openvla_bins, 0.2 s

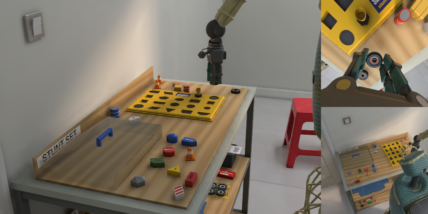R 249 -131 1958, 2 92 38, -17 -37 91, 41. Camera 1512, -3 -92 -38

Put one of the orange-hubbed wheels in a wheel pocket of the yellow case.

124 140 95 128 128 128 76
